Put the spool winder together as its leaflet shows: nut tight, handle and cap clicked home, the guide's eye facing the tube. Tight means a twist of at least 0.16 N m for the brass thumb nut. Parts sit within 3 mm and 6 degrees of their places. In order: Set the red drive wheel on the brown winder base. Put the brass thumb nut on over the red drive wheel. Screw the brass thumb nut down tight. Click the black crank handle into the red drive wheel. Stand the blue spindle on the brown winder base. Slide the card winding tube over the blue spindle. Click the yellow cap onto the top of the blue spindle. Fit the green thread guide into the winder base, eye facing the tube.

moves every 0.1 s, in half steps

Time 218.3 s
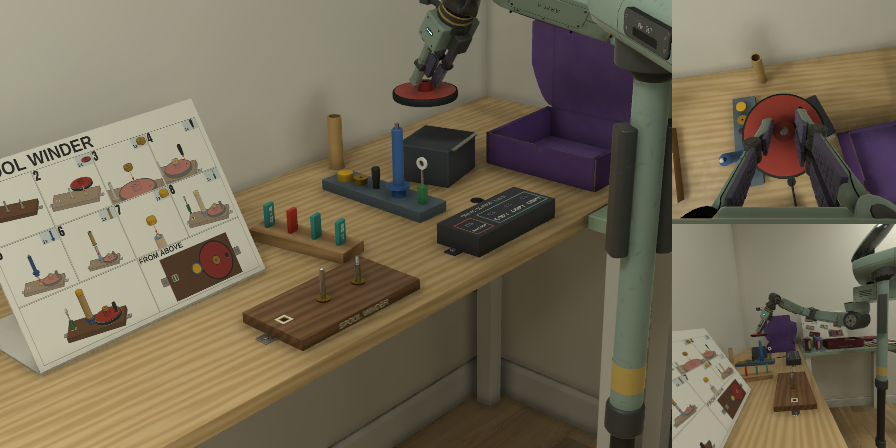C524 R534643739467582546582500558027e637625695

R466492386498484500500e490496501
R466494384498484500500e482496502
R466498384498484500500
R464502384500484500500
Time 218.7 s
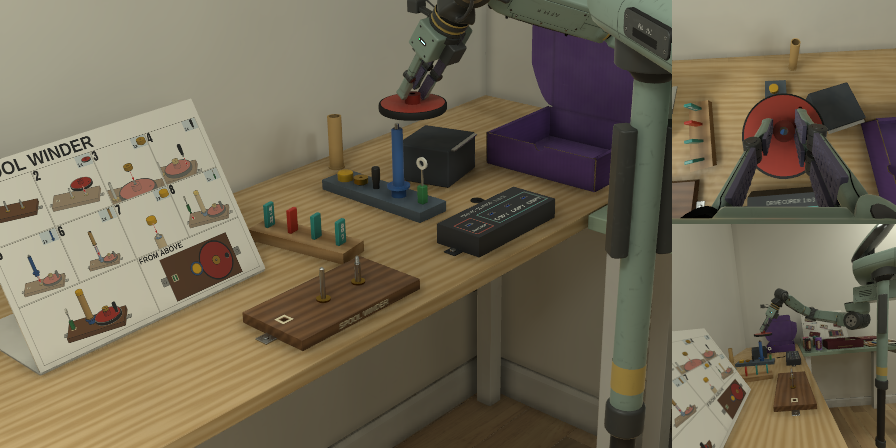C524 R527642716462583542575500566027e634625695

R464508384500484500500
R466512386498484500500
R466516386498484500500
R466518384498486500500
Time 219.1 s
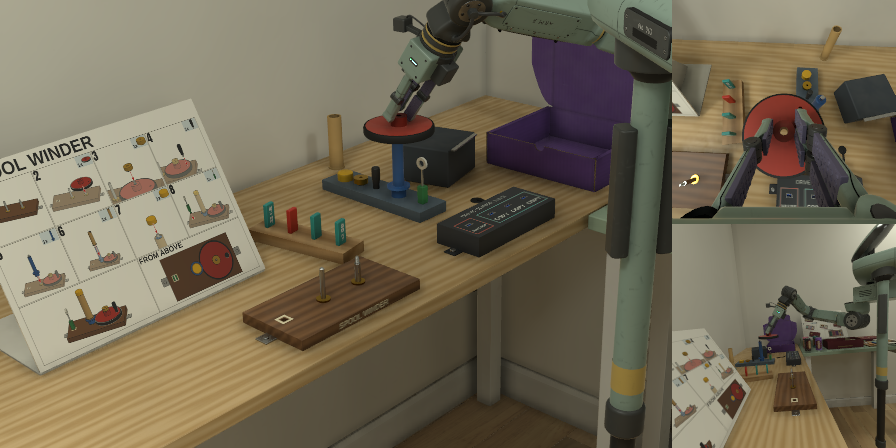C524 R520645693458583538567500574027e627623696

R468522389498488500500
R468528389498486500500e438496498
R466532392500486500500e432500498
R466536392500488500500e426500495
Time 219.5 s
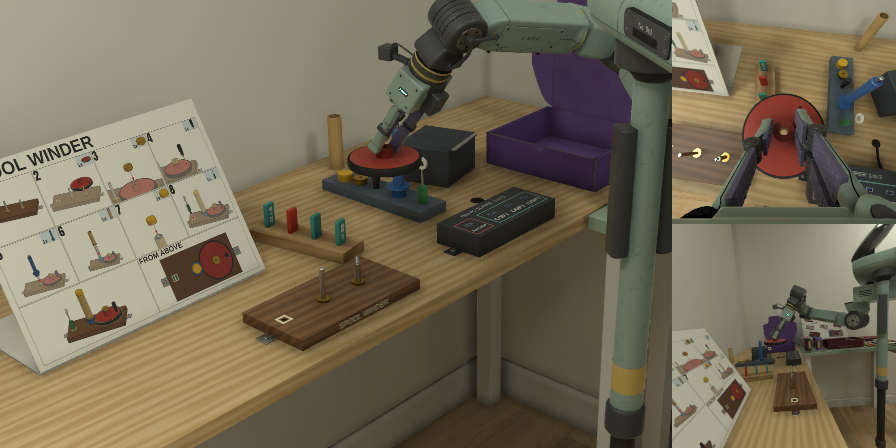C524 R513650670455583534560500580027e615621696

R468540395500490500500
R467546399500490500500
R467550401498490500500
R468552407498490500500
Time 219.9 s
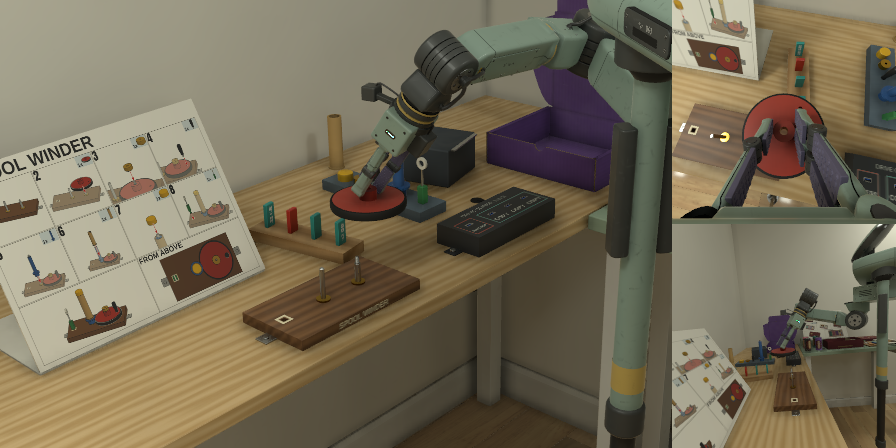C524 R505660649453583531554500584027e598621693

R473550421500492500500
R479544440500494500500
R489530465
R495516484
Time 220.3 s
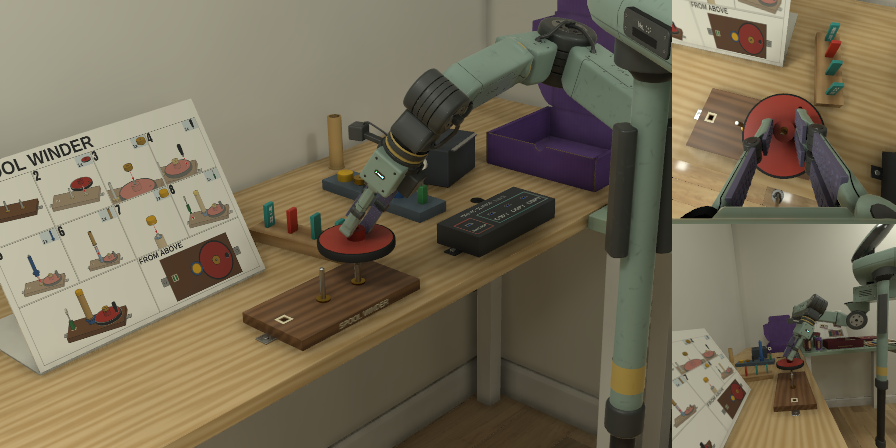C524 R501669636452583529551500586027e586622690

R499508494
hold
hold
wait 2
R502502502
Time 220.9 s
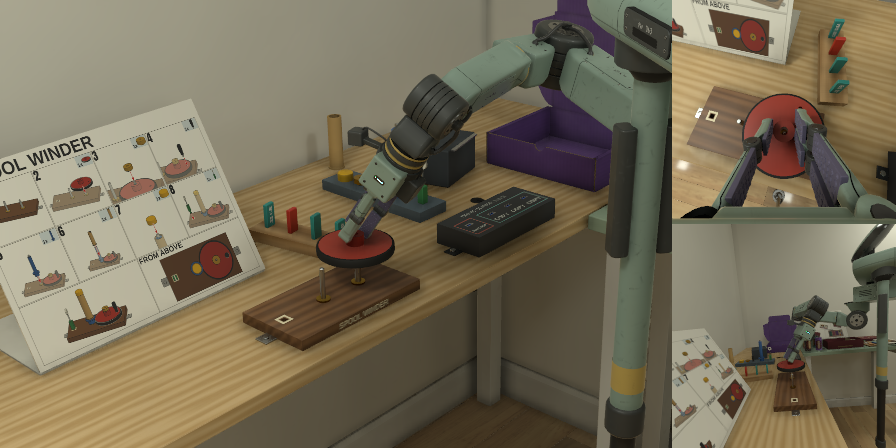C524 R500670635452583528551500586027e585623689

R504504502
R504506500
R502506500
R500508500
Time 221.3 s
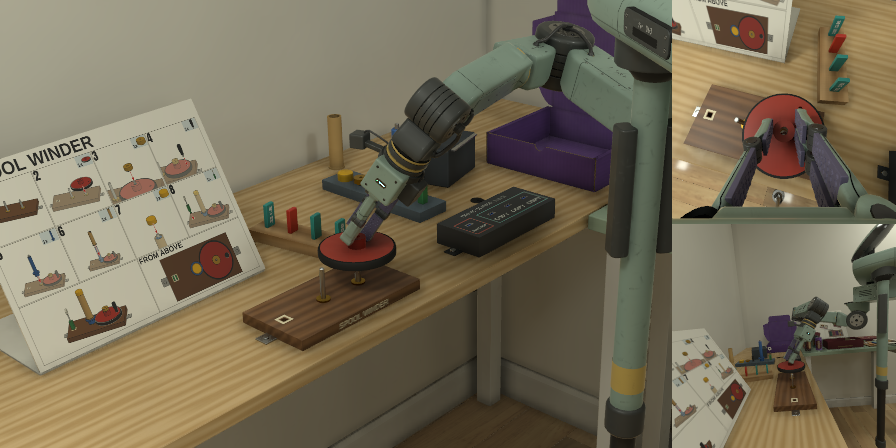C524 R501671635452583528551500586027e585624690

R500510500
R500510500
R500510500
R502510500
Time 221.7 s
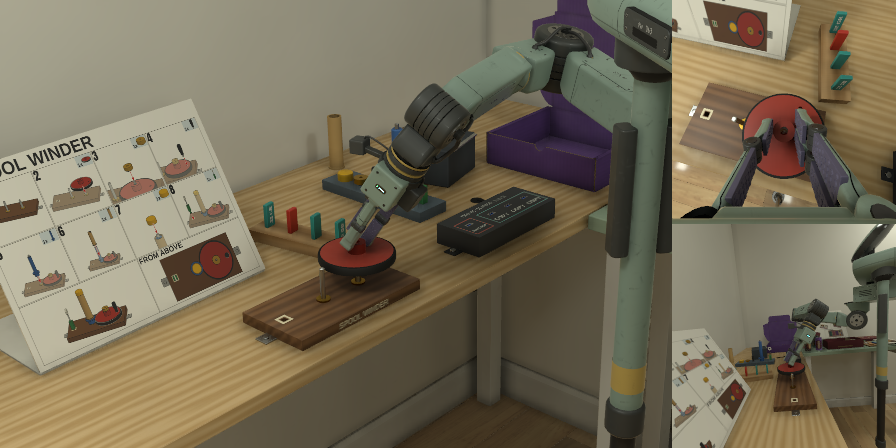C524 R501674635452583528551500586027e585625690

R502510500
R500510500
R500510500
R500510500
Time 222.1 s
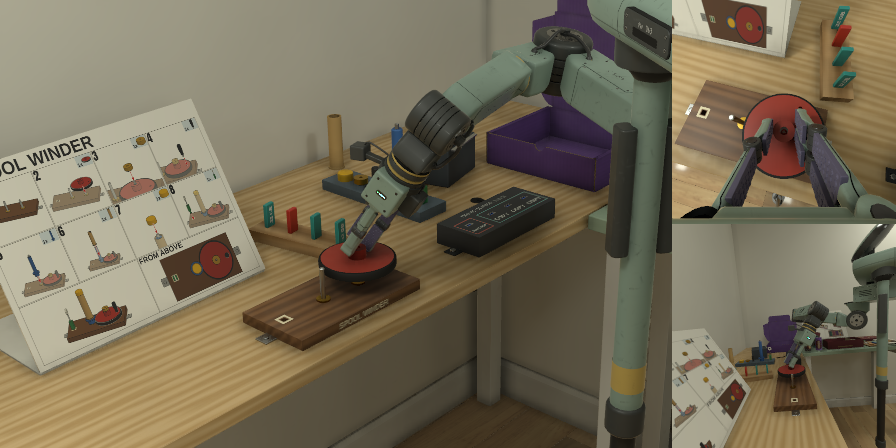C524 R501676635452583528551500586027e585626690

R500510500
R500510500
R500510500
R500510500
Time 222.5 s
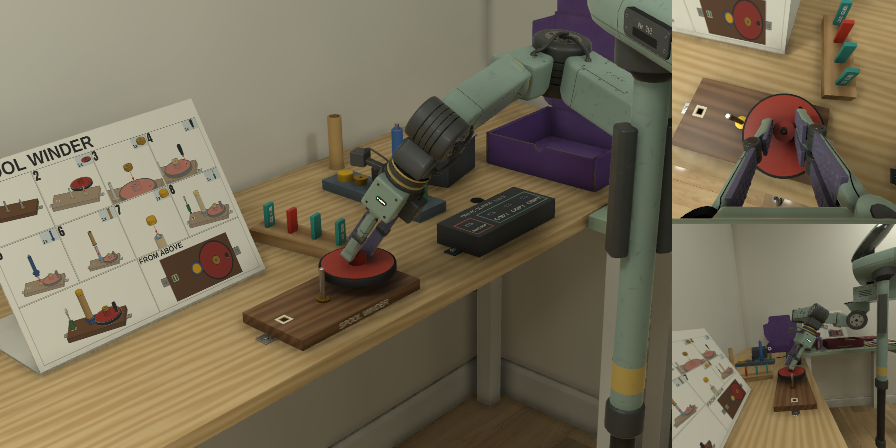C524 R501678635452583528551500586027e585627690

R500510500
R502510500
R502510500
R500510500
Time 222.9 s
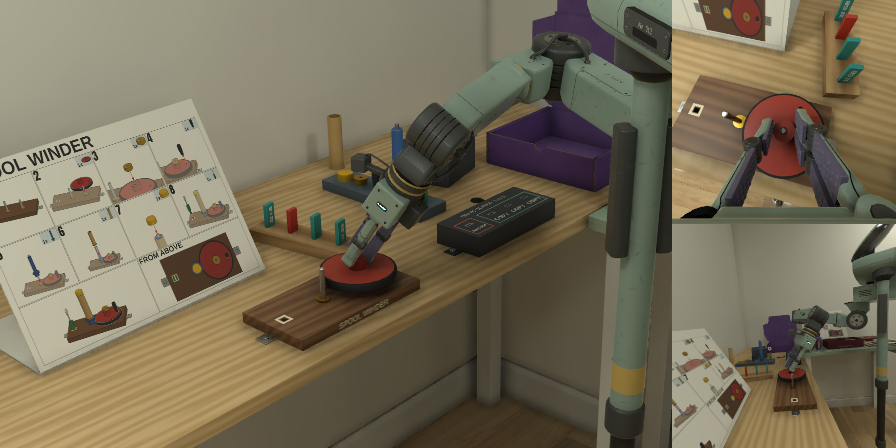C524 R501681635452583528551500586027e585628690

R500510500
R500510500
R500510500500500500516
hold
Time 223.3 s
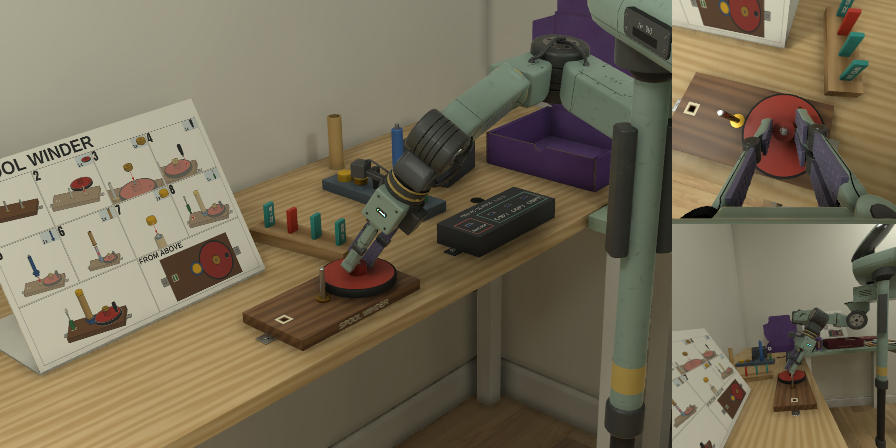C524 R501683635452583528551500586031e585629690

hold
hold
hold
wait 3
R502490504
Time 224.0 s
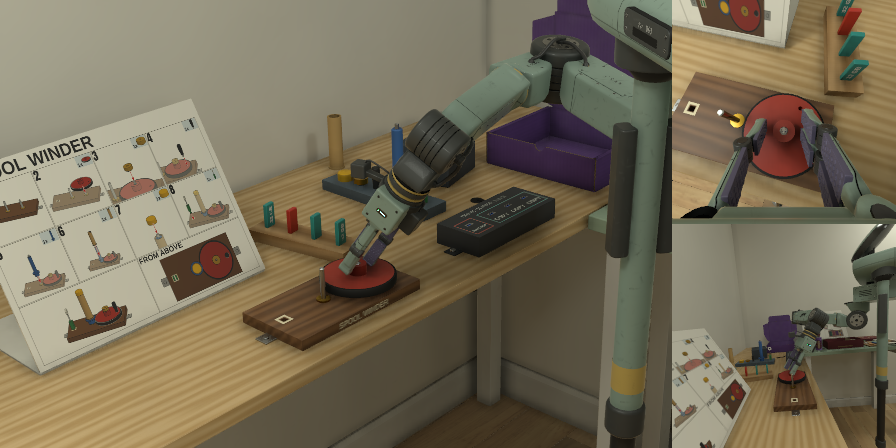C524 R501683635452583528551500586043e585629690

R503482514
R501472534
R495468556498500500504
R491464577496504496500
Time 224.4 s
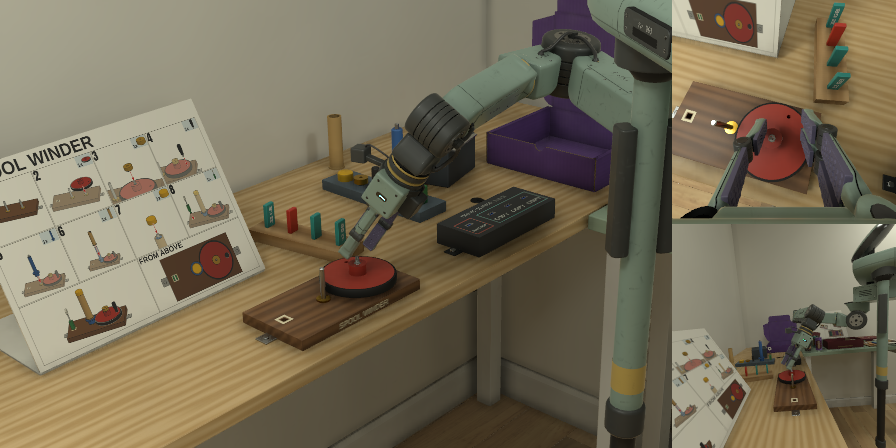C524 R501677642452583528551500586043e590627692

R489464595493508489500
R490468604491510485500
R490472608490512483500
R492478604490514483500e516498503
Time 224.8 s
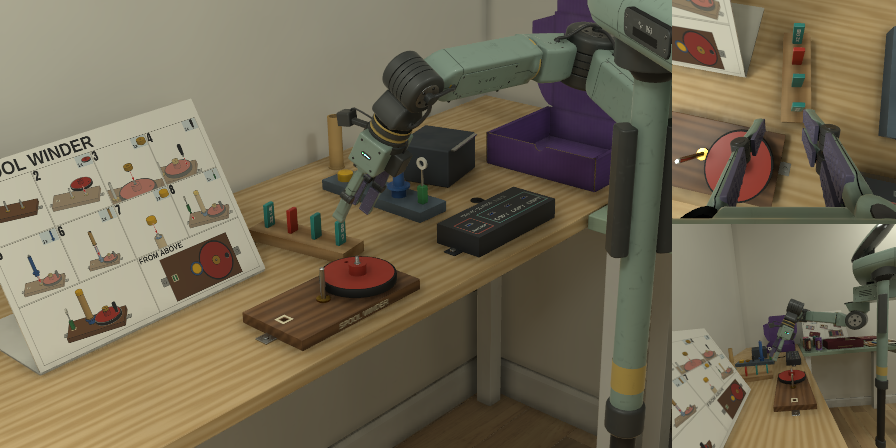C524 R499671662462589526556500583047e599626694

R494480606488516483500e510504503
R496484610486516481500
R498488610486514481500
R498492606486514483500
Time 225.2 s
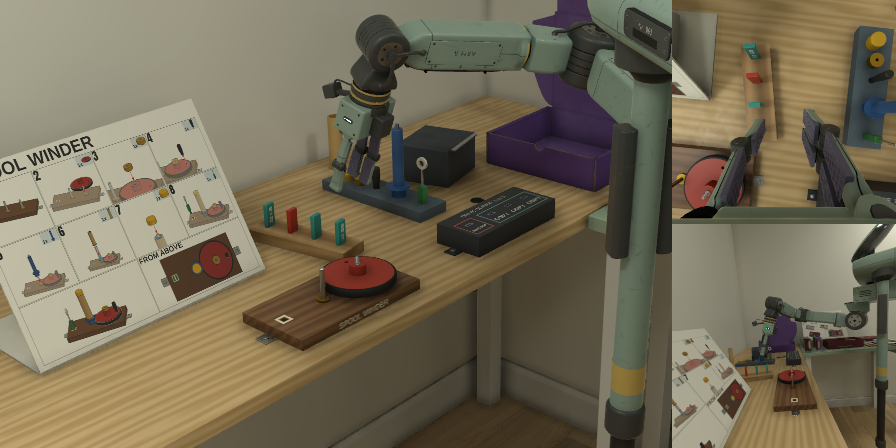C524 R498667685477595519565501576047e599626694

R502494607486514483500
R504498611488512483500
R504502609487512485500
R508508609487512487500
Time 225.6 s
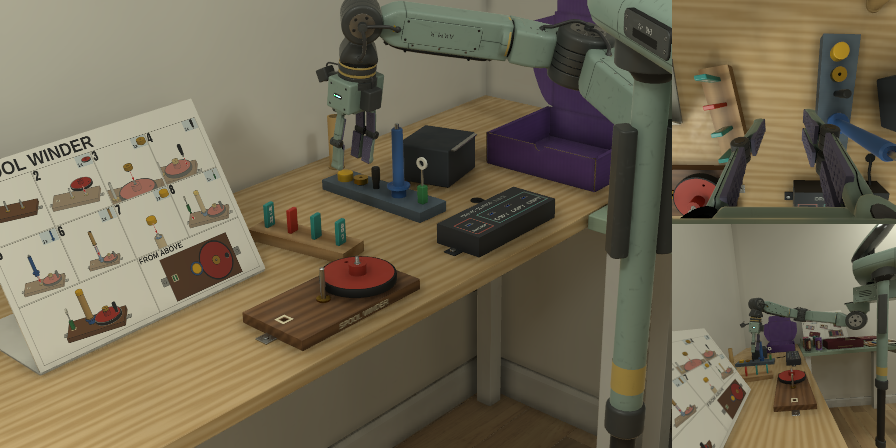C524 R499667707490599510571501570047e594625693

R510512607489510489500
R513520604491508489500
R513524600493508491500
R511526579495506493500
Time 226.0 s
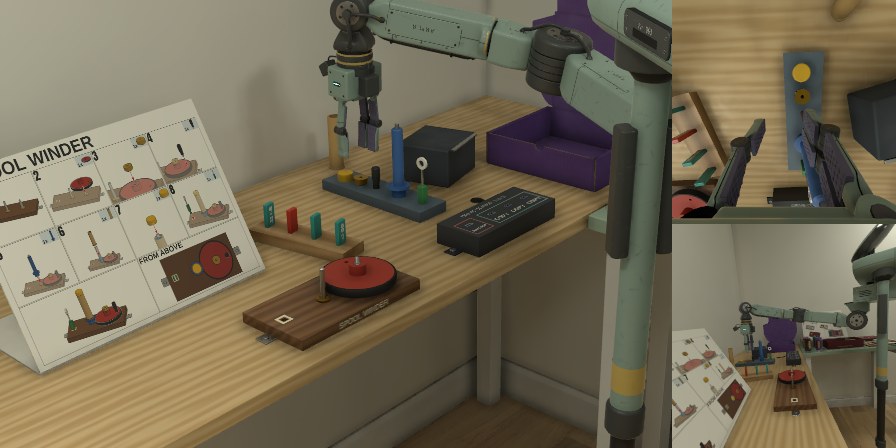C524 R502670728498600501576501565047e584626689

R510526561498504496500
R507522535
R503514516
hold
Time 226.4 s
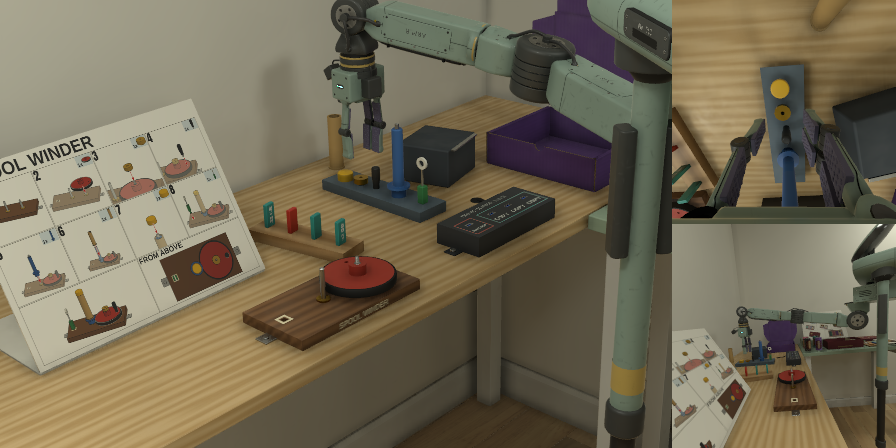C524 R504675737499600499577501564047e578628687

hold
hold
hold
R500506500
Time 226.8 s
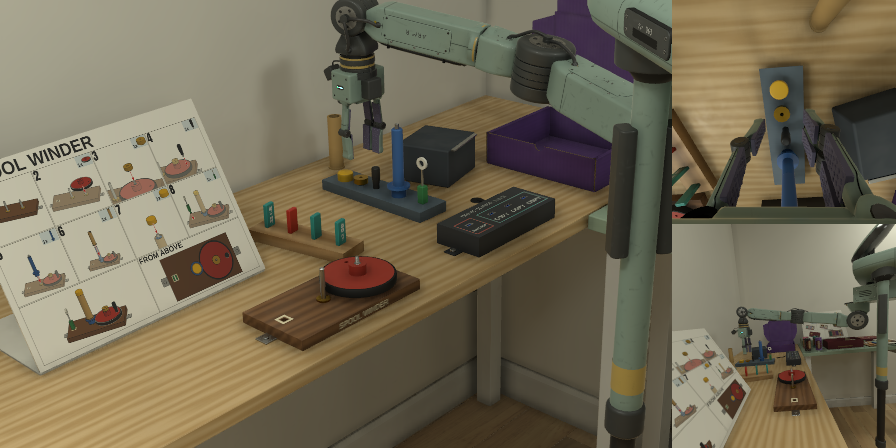C524 R504675737499600500577500564047e578628687

R498512498
R498524498
R498530498
R498540498
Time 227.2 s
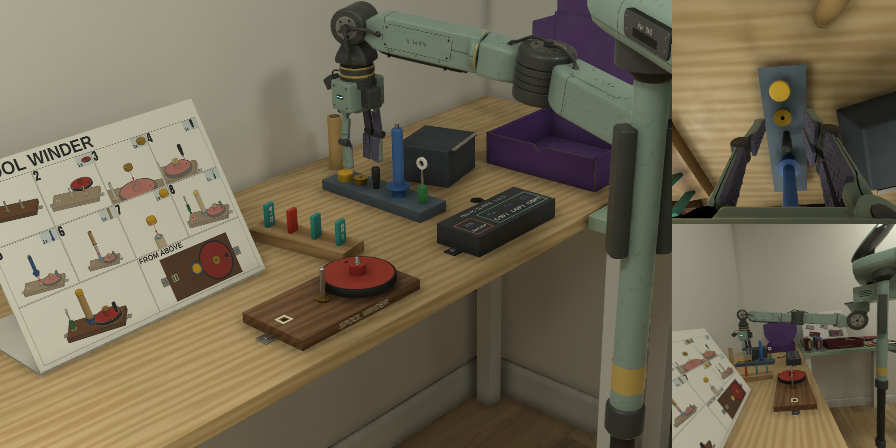C524 R504680737500600500577500564047e579630688

R498542498
R498540498
R498532500500500500472
R500520500
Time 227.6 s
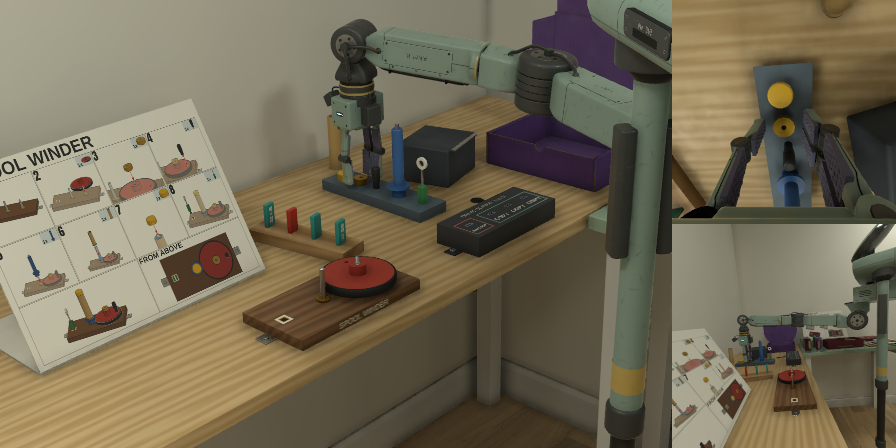C524 R503687736500600500577500564045e580634688

R500512500
hold
R500502500
hold
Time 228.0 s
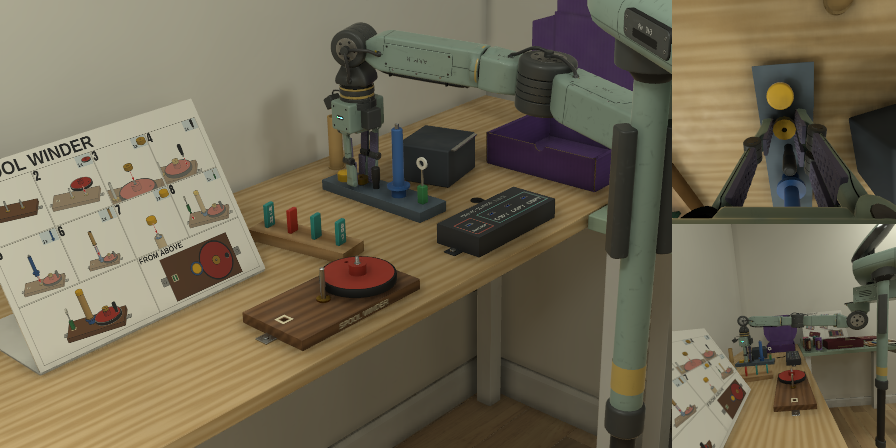C524 R503689736500600500577500564026e580635689

hold
hold
hold
R500488500
R500472498500498500500
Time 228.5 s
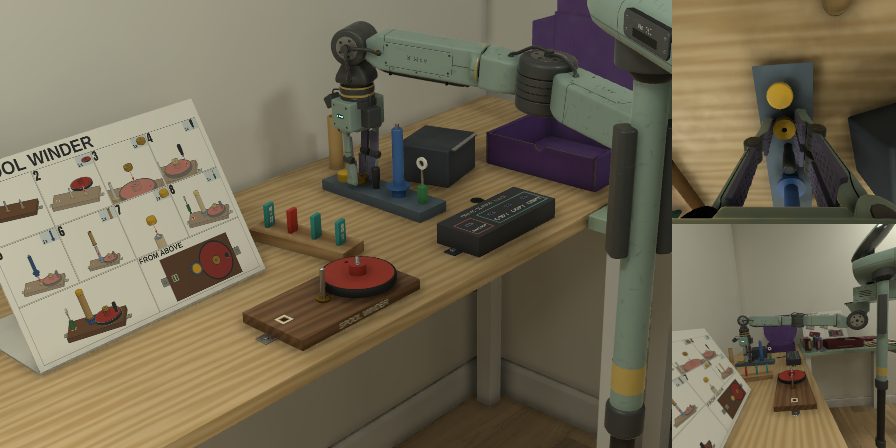C524 R503687737500600500577500564026e580634689

R499454494500484500500
R499446488500466500500
R498444476500450500500
R499452464498442498500
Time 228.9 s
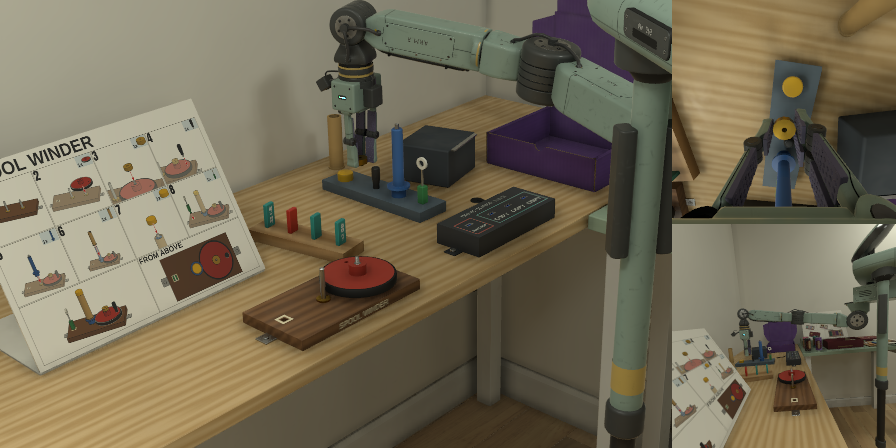C524 R503677733500600500557500582026e581629688

R498462454498438500500
R497474447498436500500
R499482450500436500500
R499486450500436500500
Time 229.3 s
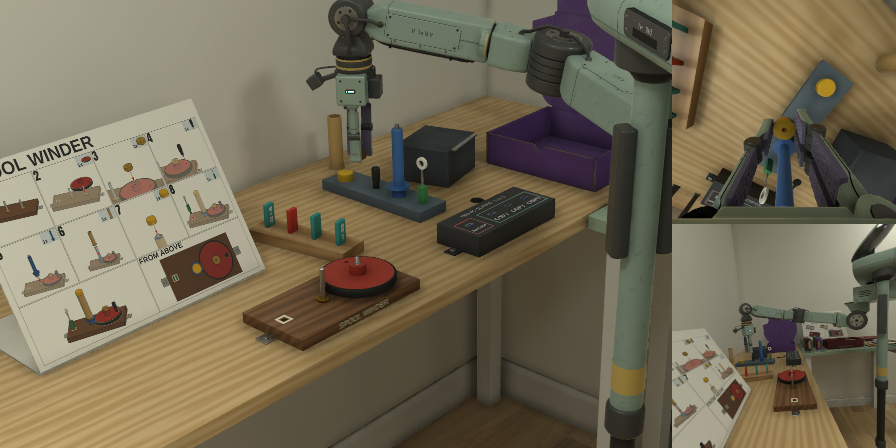C524 R502671723500600500515500599026e585626690

R498490452498438500500e518506506
R499492450498438500500
R498496452498438500500
R500496454500438500500
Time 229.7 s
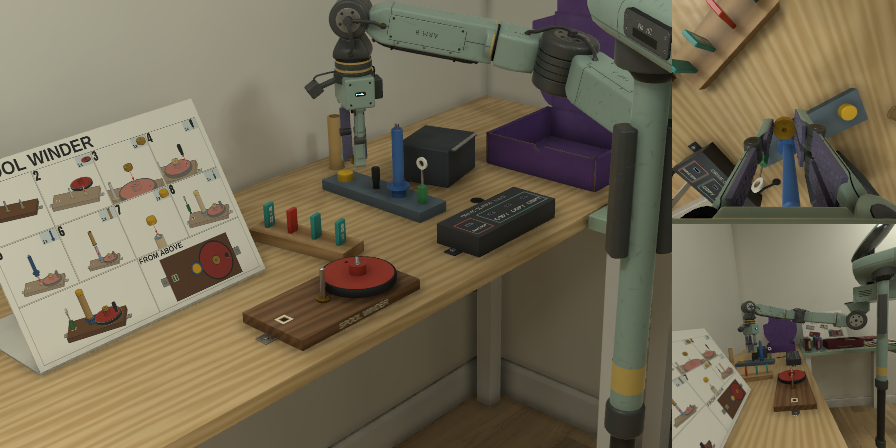C524 R502670713500600500471500596026e588627691

R500496456500438500500
R498496454500436500500
R498498454498436500500
R500500456498438500500
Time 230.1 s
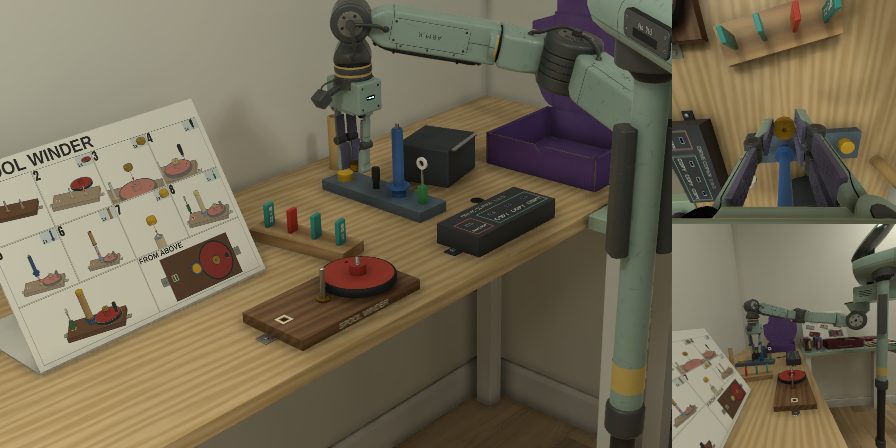C524 R502669703499600500431500573026e590627692

R500500458500438500500e506486501
R500500458500438500500e506478499
R500498458500438500500e504486498
R500500458498438500500e498502500
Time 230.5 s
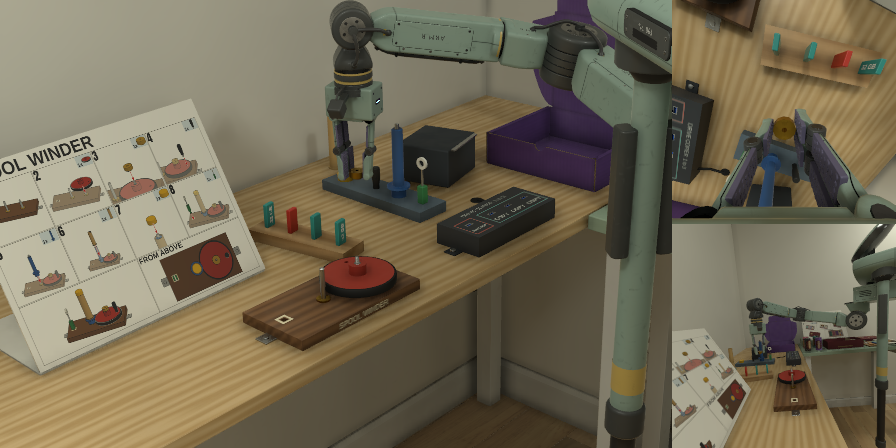C524 R502669694499600500406499535026e591624692

R500498458498438500500e496504500
R498500456500438498500e494508499
R500502454500436500500e494506499
R500502454500438500500e494506499
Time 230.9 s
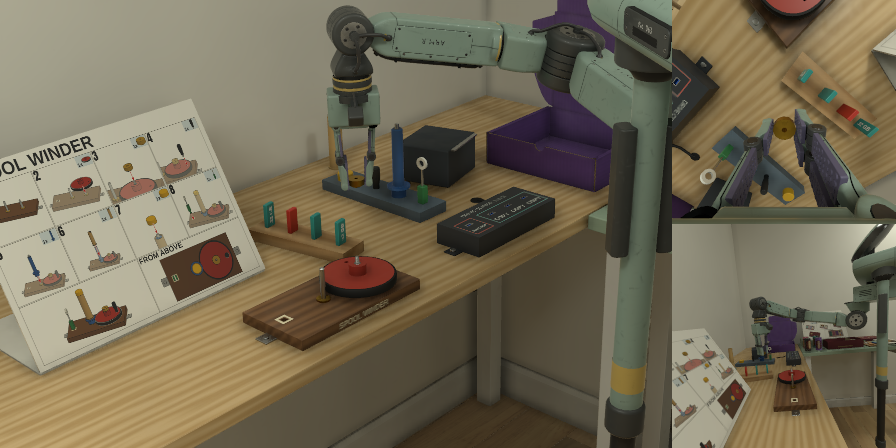C524 R501670685500600500400500491026e590625692

R500502456500438500500
R498500454500438500500e494488495
R498502452498436500500e497476494
R500500454500438500500
